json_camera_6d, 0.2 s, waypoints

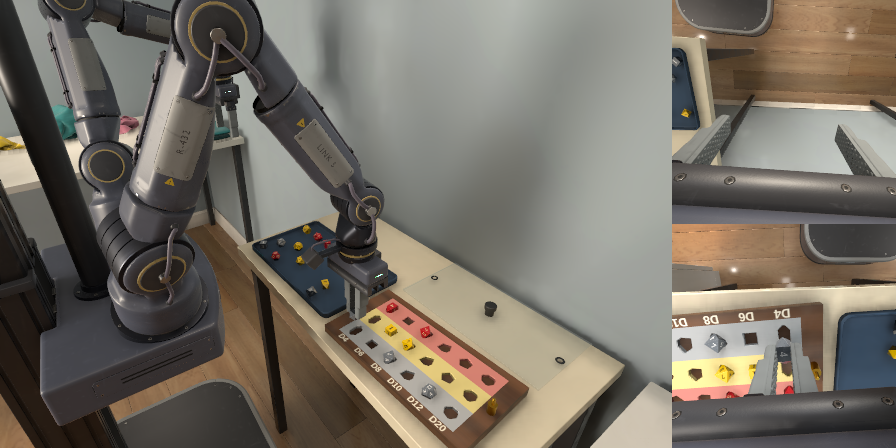R 37 156 756, 2 87 49, -61 -38 70, 13. L -305 -270 1146, 2 87 49, -53 -41 74, 110. Base. Camera 1363, -2 -87 -49
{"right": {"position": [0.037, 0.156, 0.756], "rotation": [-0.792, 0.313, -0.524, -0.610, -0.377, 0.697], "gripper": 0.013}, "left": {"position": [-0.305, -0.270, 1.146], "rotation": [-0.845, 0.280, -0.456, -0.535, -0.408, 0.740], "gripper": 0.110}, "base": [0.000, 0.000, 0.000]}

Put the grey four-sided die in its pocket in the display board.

{"right": {"position": [0.038, 0.163, 0.761], "rotation": [-0.793, 0.313, -0.523, -0.609, -0.377, 0.698], "gripper": 0.000}, "left": {"position": [-0.306, -0.270, 1.146], "rotation": [-0.845, 0.280, -0.456, -0.534, -0.408, 0.740], "gripper": 0.110}, "base": [0.000, 0.000, 0.000]}
